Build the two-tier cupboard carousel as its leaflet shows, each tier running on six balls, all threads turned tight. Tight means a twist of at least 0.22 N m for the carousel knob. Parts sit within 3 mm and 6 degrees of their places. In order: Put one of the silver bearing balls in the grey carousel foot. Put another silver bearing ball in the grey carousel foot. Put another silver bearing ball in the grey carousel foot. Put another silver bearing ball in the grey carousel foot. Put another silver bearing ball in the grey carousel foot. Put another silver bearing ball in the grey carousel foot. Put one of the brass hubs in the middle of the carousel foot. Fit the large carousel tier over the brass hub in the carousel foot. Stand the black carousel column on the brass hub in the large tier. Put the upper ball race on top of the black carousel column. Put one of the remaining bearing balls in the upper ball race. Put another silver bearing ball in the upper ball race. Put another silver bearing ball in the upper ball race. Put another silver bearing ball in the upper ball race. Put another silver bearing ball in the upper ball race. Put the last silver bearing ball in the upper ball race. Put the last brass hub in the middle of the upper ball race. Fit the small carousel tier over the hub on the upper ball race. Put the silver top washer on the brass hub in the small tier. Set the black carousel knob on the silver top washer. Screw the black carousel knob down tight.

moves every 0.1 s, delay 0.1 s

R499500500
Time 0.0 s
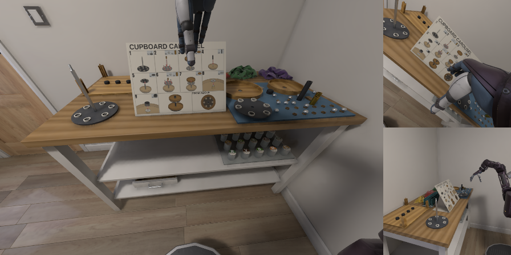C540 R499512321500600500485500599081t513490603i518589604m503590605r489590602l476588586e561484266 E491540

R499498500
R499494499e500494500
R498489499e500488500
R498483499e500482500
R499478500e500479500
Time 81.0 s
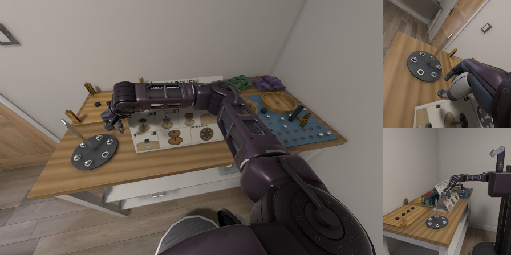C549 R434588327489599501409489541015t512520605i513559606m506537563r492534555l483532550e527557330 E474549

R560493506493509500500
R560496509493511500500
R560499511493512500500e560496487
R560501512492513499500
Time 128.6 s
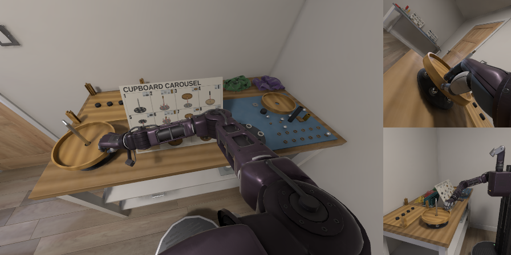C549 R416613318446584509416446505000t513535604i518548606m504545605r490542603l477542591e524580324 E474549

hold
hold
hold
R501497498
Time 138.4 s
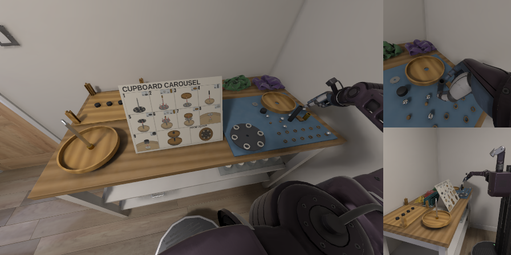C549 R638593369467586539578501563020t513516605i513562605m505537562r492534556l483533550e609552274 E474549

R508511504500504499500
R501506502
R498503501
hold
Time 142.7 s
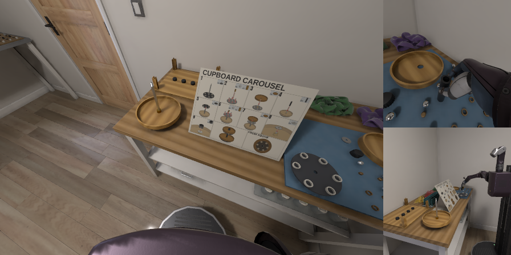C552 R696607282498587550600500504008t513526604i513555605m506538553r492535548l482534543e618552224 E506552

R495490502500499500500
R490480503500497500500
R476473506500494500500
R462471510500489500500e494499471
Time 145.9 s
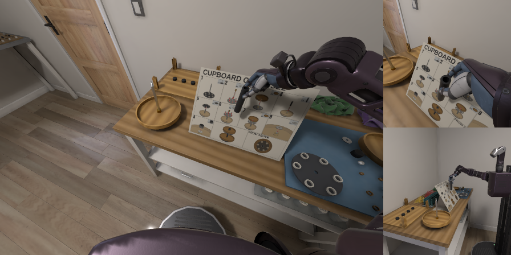C552 R539562340450587505511500599008t512526604i514555605m506538553r491536547l482535543e608544272 E506552

R447487528501493500500e465487546
R446487527501495500500
R445487525501496500500t503515495
R445488524501497500500
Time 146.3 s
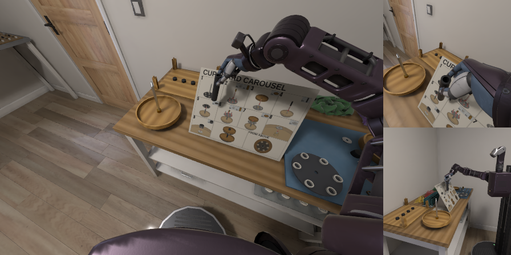C552 R518558351450587501502500600008t512526604i514555605m506538553r491536547l482535543e593539289 E506552

R445488523
R445488523
R444488522e448487525
R443489521e446487521
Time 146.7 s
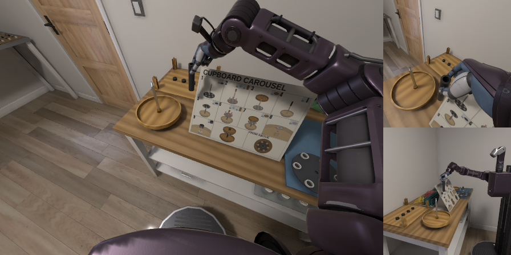C552 R499554359450587500500500600008t513526604i514555605m506538553r491536547l482535543e578536299 E506552

R444490520501502501500e444489517
R445491520e442492513
R447493519501503500500e441493508
R451495517501503500500e442494504
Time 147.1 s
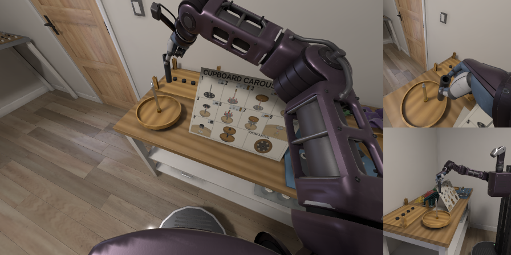C552 R477550368450587500501500600008t513526604i514555605m506538553r491536547l482535543e556532306 E506552

R458499514501503500500e450493499
R466502512501503500500e456494497
R477506508e470499497
R487509505501502501500
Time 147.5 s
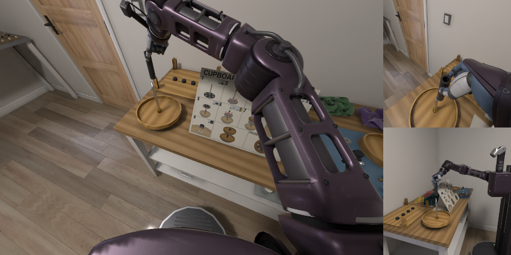C552 R461551373451587502505500600008t513526604i514555605m506538553r491536547l482535543e535529307 E506552

R495508502
hold
R500500499
hold
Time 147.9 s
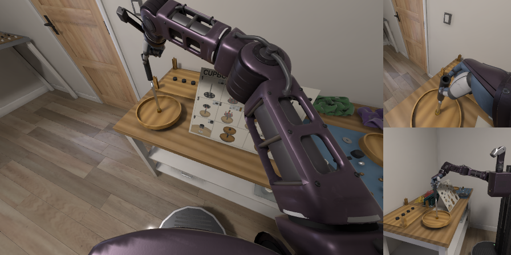C552 R458553374450586503506500600008t513526604i514555605m506538553r491536547l482535543e530530306 E506552

hold
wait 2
R501500498
Rt503515495
hold
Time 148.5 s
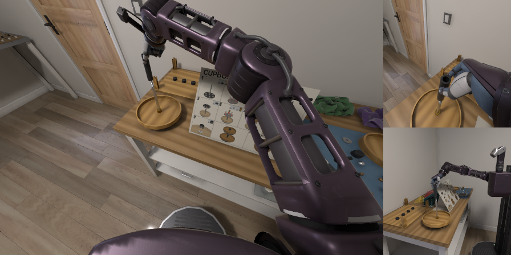C552 R459553374450586503506500600008t513526604i514555605m506538553r491536547l482535543e531530306 E506552

hold
R500501497500500498500
R500503496500500497500
R499506497
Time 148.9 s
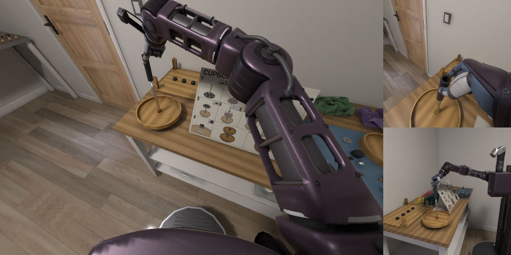C552 R459554374451587503506500600008t514526604i514555605m506538553r491536547l482535543e531530307 E506552

R499509498
R500512499
R500513499
R500520498
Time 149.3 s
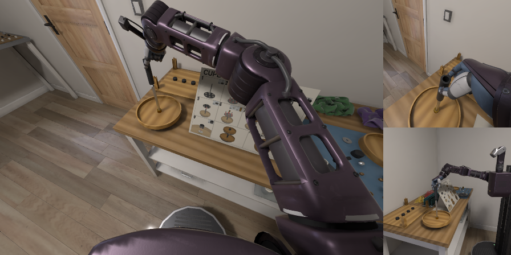C552 R459558373452588503506500600008t514526604i514555605m506538553r491536547l482535543e532532307 E506552

R499528498
R500535499
R500538499e506517503
R500537499
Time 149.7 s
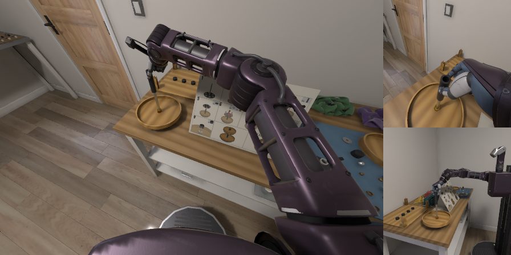C552 R459570373452588503506500600008t514526604i514555605m506538553r491536547l482535543e534538308 E506552

R499535498
R499532499
R499528499
R500524498
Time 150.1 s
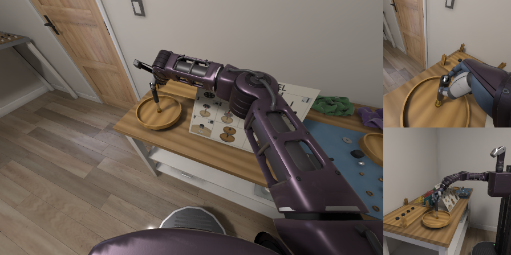C552 R459585373452588503506500600008t514526604i514555605m506538553r491536547l482535543e535546309 E506552

R500522498
R500519499
R499516499
R499512499e500514499
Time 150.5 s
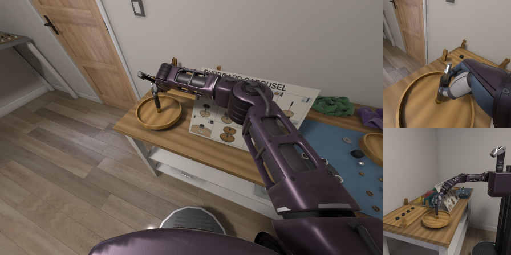C552 R459592373452588503506500600008t514526604i514555605m506538553r491536547l482535543e535550310 E506552

R499509499
R500505499
hold
hold
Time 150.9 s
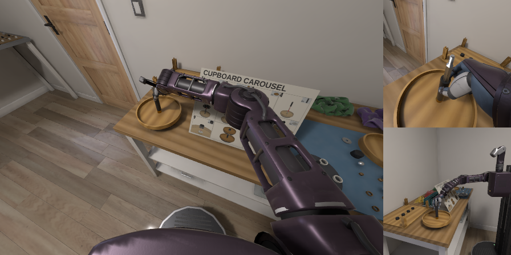C552 R459596373452588503506500600008t514526604i514555605m506538553r491536547l482535543e535555309 E506552

hold
Rt501507498i500492498
Rt500501500i500499500
Rt500498500i500502500
Rt500496500i501504500
Rt500493500i500506500m500499502r500500501l500500501
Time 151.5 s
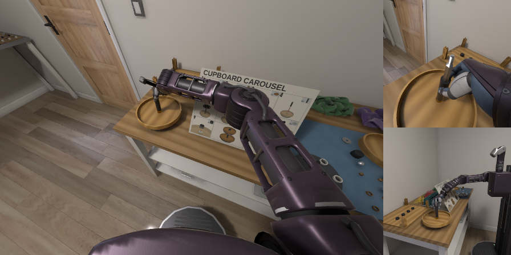C552 R459596373452588503506499600010t514525605i513556605m506538553r491536547l482535543e535555309 E506552

Rt500493500i500506500m500499506r500498505l501498502
Rt499495500i499502500m500498506r500499504l500499504
Rt499498500m500499506r500499503l500499503
R501497499m500500505r500500502
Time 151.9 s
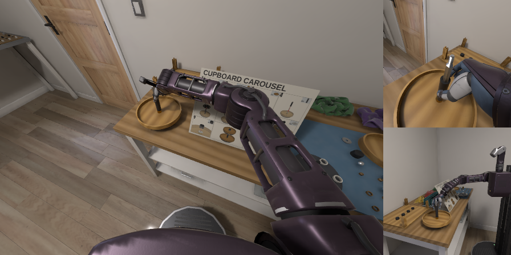C552 R459596373452588503506500600019t513517605i513562605m506536558r492534551l482533546e535555309 E506552

R503493499l500500501
R506488498r500500502l500500501
R508484498l500500501
R510481499r500500502l500500501
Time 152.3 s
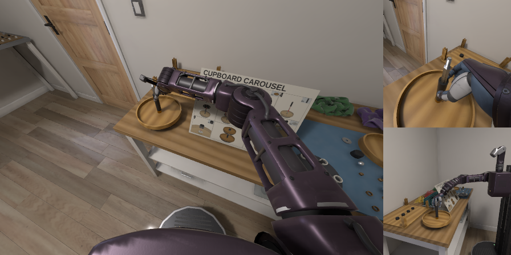C552 R461593373452588503506499600019t513517605i513561605m506536562r492534552l481533547e537553310 E506552

R510480498l501500501
R508484498r500500502l501500501
Rl501500501
Rl500500501
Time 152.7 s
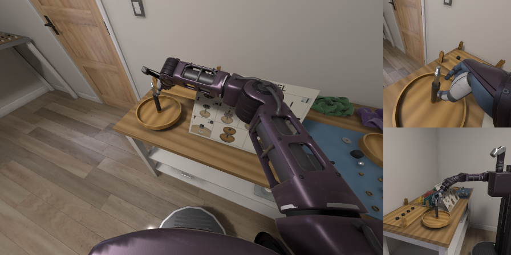C552 R464587373452588504506499600019t513517605i513561605m506536562r492534554l482533548e541550310 E506552

Rl500500501
hold
R500499499
Rt500497501i500504501m499500504r500499501
Rt500489501i501513501m499503517r500498510l501498505
Rt500479500i502520501m498520536r498510535l501500522
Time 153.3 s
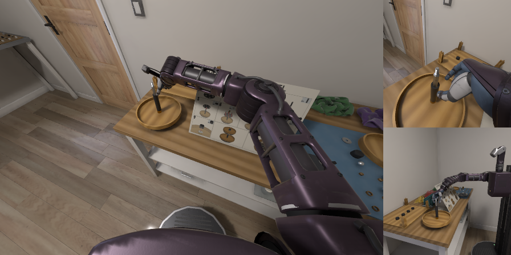C552 R464586373452588503506500600020t513517605i513561605m505536563r492534555l482533549e541550310 E506552

Rt500476498i503521499m498546538r496533546l498520539
Rt500482497i504517497m499545526r497555536l493549534
Rt500490498m500535509r499543516l493551517
Rm500517500r501525501l496538498
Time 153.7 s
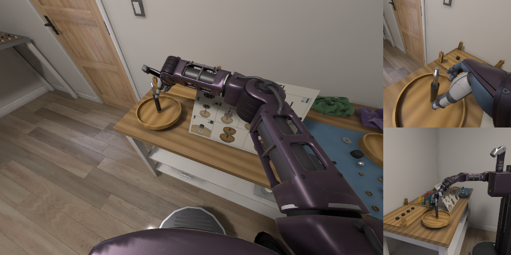C552 R464586373452588503506500600073t513493604i516585605m503572605r488560602l480549589e541550310 E506552

Ri501503499r501512498l500513495
Rl500507496
R499496499t500512501i500491500m500488500r500491499l501493503
R499487499i500489500r500489500l500494503
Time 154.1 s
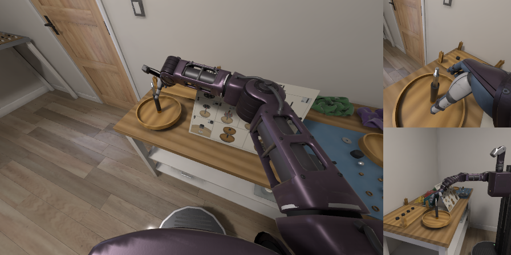C552 R464586373452588503506500600081t513489603i518587605m503589605r489589603l477585587e541550310 E506552

R499476499502501500500t500515501i500489500m500488500r500489500e499485500
R498466498505504501500t500512500i500490500m500488500r500489500l500490503e501480499
R498459497505507501500t500513500i500488500m500488500r500489500l500484502e498475498
R497454498502509499500t500513500i500488500m500488500r500489500e489470496
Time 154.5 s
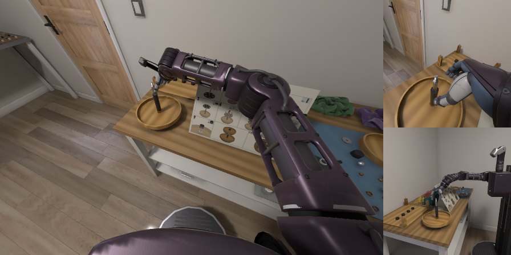C552 R464578373452587507508497600057t513505605i517574605m503575605r489576603l477578590e541544310 E506552

R497451499498507498500t500501500i500500499m500499500r500494500l500495500
R498451500495501499500t500506500i500499500m500499500r500494500l500498500
R501457500495495500500t500503500i500497500m500496500l500499500e490476494
R502465500498491501500t500504500i500495500m500495500e497479494
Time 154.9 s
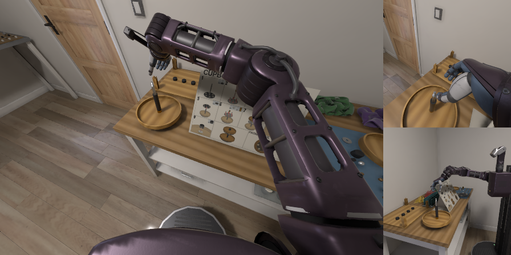C552 R464559373453588510516498599041t513513605i517567605m503567605r489565603l476565592e536533308 E506552

R503475499501491501500t500501500i500499500m500499500
R501487499t500507499i500497500m500499500
Rt500501500i500499500m500499500
Rt500504499i500497499
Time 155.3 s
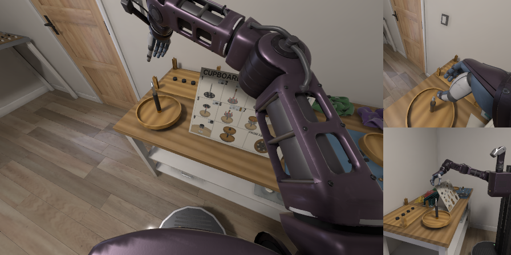C552 R464548373452588504506499600033t513518605i517563605m503563605r489562603l476564592e536527306 E506552

Rt500497500i500499500
hold
hold
Ri500501500 B502500496
B507499484
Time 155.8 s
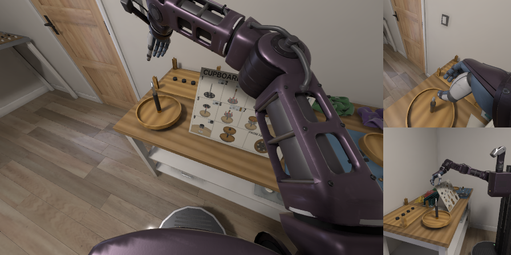C552 R464548373452587504506499600031t513518604i517561605m503561605r489562603l476564592e536527306 E506552

B515497466
B523496450
B528495440
B529494438
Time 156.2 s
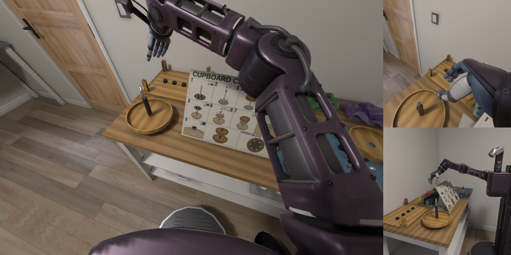C552 R464548373452588504506499600031t513518604i517561605m503561605r489562603l476564592e536527307 E506552

B526495442
B520496454
B513498471
R498498496 B506499488
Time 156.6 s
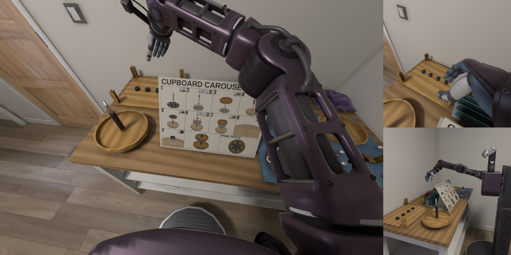C552 R464549373451587503506499600031t513518604i517561605m503561605r489562603l476564592e536527305 E506552

hold
hold
hold
hold
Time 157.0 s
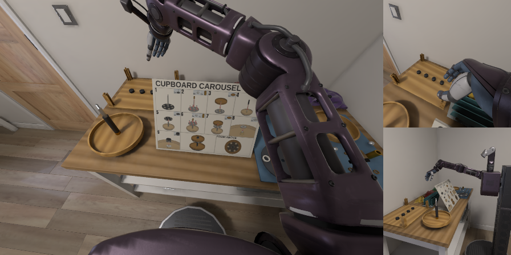C552 R464548373452588504506499600031t513518604i517561605m503561605r489562603l476564592e536527306 E506552

hold
hold
hold
R506493492499500502500
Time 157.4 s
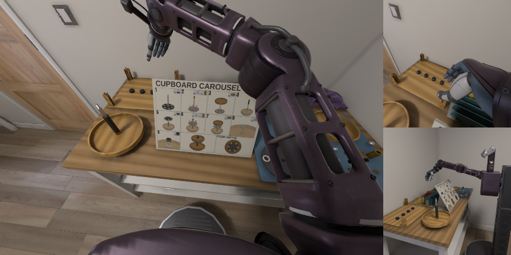C552 R464548373452587504506499600031t513518604i517561605m503561605r489562603l476564592e536527306 E506552

R515487486498500505500
R527485476496499509500
R536486468494499511500
R543490463493499513500
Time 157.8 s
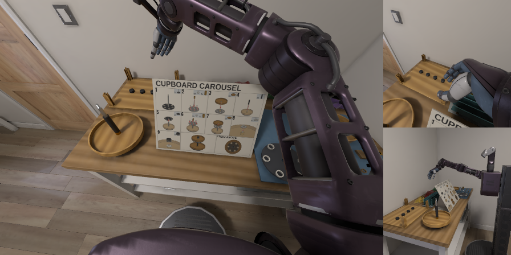C552 R471544366444583500506503600032t513518604i517561605m503561605r489562603l476564592e546526306 E506552

R545493462492499513500e565508486
R546497462492500511500
R546499462492501510500
R547503462491502508500
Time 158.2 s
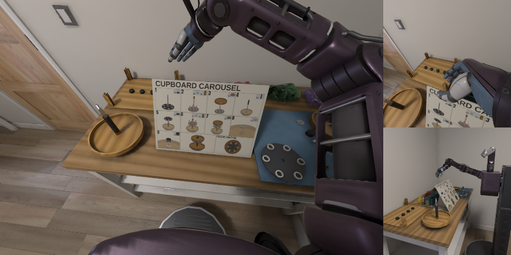C552 R489541352431572493505514599032t513518604i517561605m503561605r489562603l476564592e571529301 E506552

R547506465491503506500
R548510467490505504500
R548514469490506503500e543511464
R548517471491508502500
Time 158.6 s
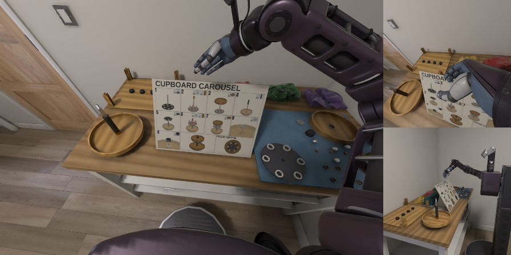C552 R508544338425565490509526596032t513518604i517561605m503561605r489562603l476564592e591535290 E506552

R548520473491509500500
R548523475491511500500
R548525477492512499500
R548527478492513499500
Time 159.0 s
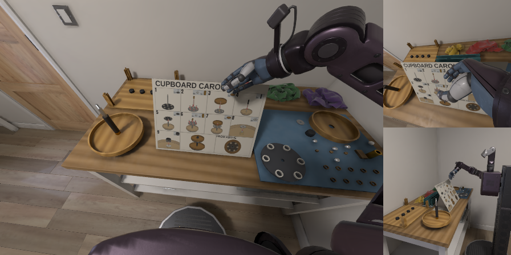C552 R530554327423563494524538589032t513518604i517561605m503561605r489562603l476564592e609541270 E506552

R547528479493514500500
R547530481493515500500
R547530482494515500500
R546531483494516501500
